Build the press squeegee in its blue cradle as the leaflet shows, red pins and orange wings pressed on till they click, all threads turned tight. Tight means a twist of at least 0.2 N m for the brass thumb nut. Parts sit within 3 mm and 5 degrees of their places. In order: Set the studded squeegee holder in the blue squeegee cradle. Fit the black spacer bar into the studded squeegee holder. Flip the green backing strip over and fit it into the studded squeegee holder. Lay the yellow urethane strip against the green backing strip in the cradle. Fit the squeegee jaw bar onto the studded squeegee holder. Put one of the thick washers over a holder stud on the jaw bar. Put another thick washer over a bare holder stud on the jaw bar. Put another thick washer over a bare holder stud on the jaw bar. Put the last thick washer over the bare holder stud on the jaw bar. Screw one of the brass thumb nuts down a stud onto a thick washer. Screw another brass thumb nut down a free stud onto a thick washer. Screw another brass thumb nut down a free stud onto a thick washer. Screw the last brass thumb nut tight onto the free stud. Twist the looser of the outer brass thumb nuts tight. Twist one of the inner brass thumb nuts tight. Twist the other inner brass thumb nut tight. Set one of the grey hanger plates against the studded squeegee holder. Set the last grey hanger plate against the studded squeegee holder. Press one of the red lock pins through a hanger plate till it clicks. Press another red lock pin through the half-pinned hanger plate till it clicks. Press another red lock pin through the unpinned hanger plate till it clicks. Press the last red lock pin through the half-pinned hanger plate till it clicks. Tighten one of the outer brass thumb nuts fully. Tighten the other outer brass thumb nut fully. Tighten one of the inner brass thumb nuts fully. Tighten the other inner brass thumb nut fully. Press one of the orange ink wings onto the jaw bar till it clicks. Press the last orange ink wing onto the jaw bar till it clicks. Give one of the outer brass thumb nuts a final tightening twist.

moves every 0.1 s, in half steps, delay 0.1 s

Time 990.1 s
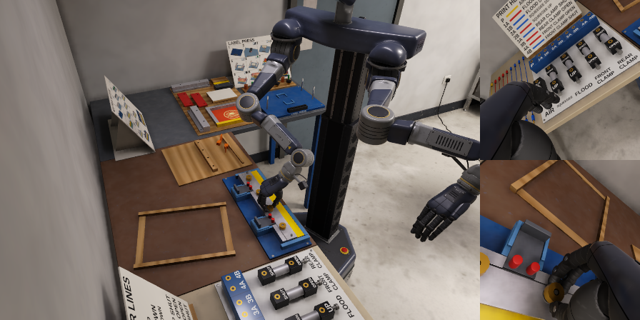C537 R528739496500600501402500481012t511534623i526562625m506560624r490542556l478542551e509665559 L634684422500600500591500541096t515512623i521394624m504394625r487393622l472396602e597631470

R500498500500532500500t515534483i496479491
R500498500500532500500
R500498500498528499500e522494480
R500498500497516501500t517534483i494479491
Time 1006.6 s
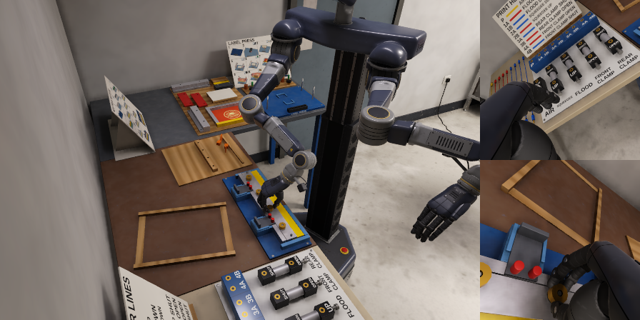C537 R529738494500600500400500491012t509534623i525559625m503564625r490543556l478542551e511666558 L634684421500600501591500541096t515512623i521394624m504394625r487393622l472396602e597631470

hold
Rt517530487i496485494m503482492
Rt508513496i498493498m501492497
Rt500499500i500501500m499500500
Rt500498500i500502500m499501500
Rt500497500i499503500m499503500
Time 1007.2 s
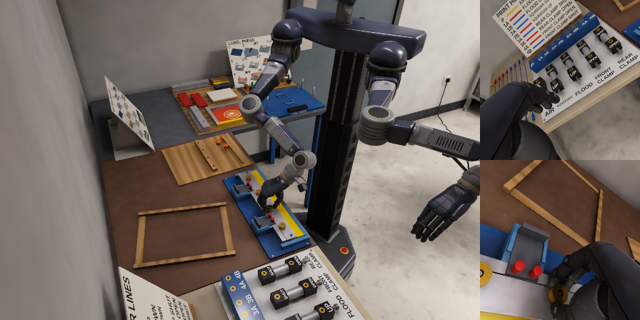C537 R529738494500600500400500490014t509533623i525560625m503565625r490543556l478542551e511666558 L634684421500600500591500541096t515512623i521394624m504394625r487393622l472396602e597631470

Rt501497500i499504500m499503500
Rt503490501i500509500m500508500r500498504l500499502
Rt505491501i499510500m502505500l501498505
Ri499508500m503502500r500498507l500499504
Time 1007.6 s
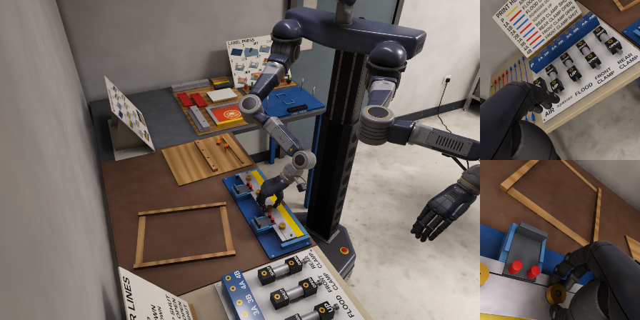C537 R528738495500600500400500492022t509529623i525564625m502568626r490543556l478541551e511666558 L634684421500600500591500541096t515512623i521394624m504394625r487393622l472396602e597631470

Rt503498500i499502500m503500500r500500504
Rt502500500r500500504l500500502
R501498503r500500502
Rm501500500r500500502
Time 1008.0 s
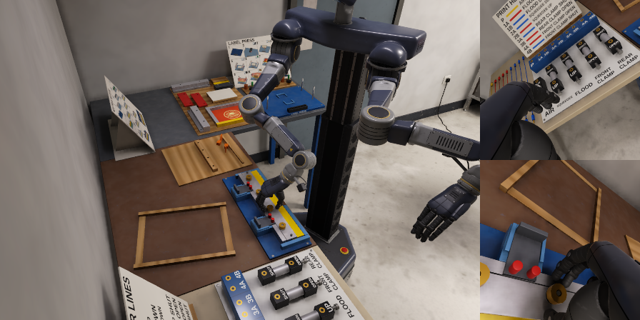C537 R529738495500600500400500492035t514522624i524572625m506572626r490541563l478540556e511666558 L634684421500600501591500541096t515512623i521394624m504394625r487393622l472396602e597631470

Rr500500502l501500502
hold
Rr500499501
R499486504500502500500r500499501l500499501
R495470507t500501500i500499500m500499500
R493470514500490500500t501505499i500498499m500497499r500500499
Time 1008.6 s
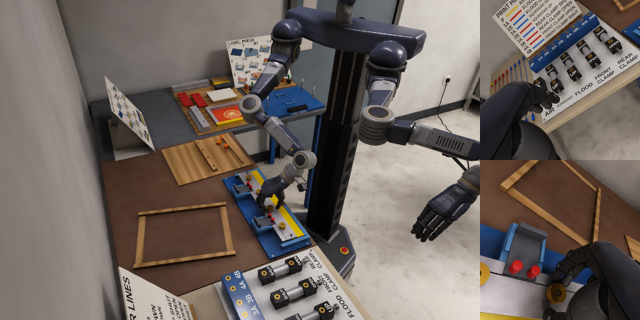C537 R529738495500600500400500492035t515522624i524572625m506572626r490541566l479540559e511666558 L634684421500600500591500541096t515512623i521394624m504394625r487393622l472396602e597631470

R491482526500474500500t500501500i500499500m500499500r499500500
R485490535500462500500r499500500e445492540
R483492543500452500500t500498501r500500501e435486551
R481494546500446500500e432480561
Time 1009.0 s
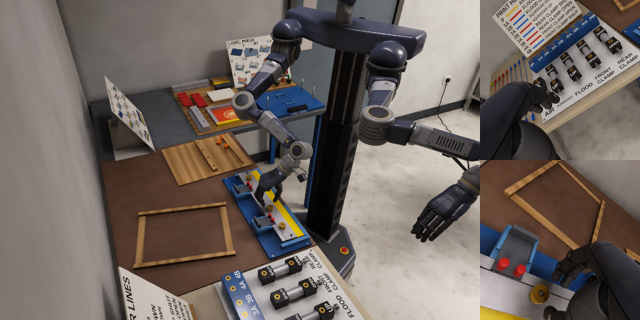C537 R526733500500600500403500475032t515524624i524571625m506571625r489540566l478539559e502664564 L634684421500600501591500541096t515512623i521394624m504394625r487393622l472396602e597631470

R483496549500444500500e433476568
R482496551500444500500e437468569
R481496548500444500500e441462570
R482498545501450498500e452460564
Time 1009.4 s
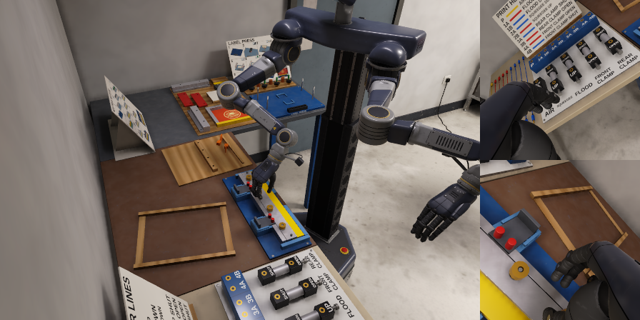C537 R522732510499600500422499438033t515523625i524571625m506571625r490540566l478539559e488659578 L634684421500600501591500541096t515512623i521394624m504394625r487393622l472396602e597631470

R486500540501456498500e462460554
R490504528500468500500e476472538
R493508519500480500500e487486523
R497506509498490499500e493492513
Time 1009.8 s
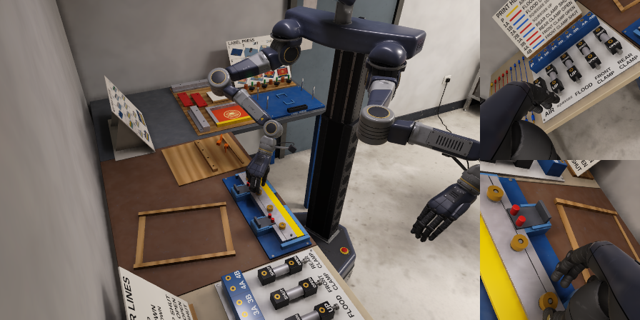C537 R519732518499600500447500415033t515523625i524571625m506571625r490540566l478539559e479651590 L634684421500600500591500541096t515512623i521394624m504394625r487393622l472396602e597631470

R499502504e497496503
hold
hold
R499508504
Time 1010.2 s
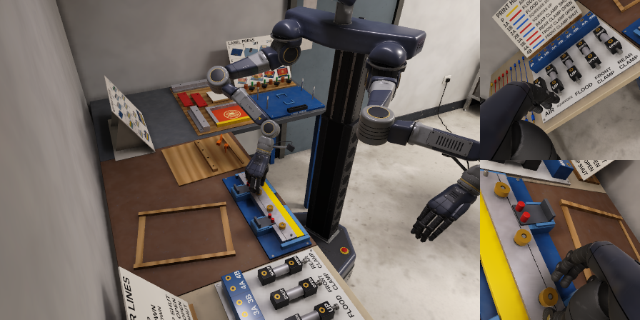C537 R519733519500600499450499413033t515523625i524571625m506571625r490540566l478539559e479650591 L634684421500600500591500541096t515512623i521394624m504394625r487393622l472396602e597631470

R499520504503500499500
R499524504
R499520504500502500500
R501512504
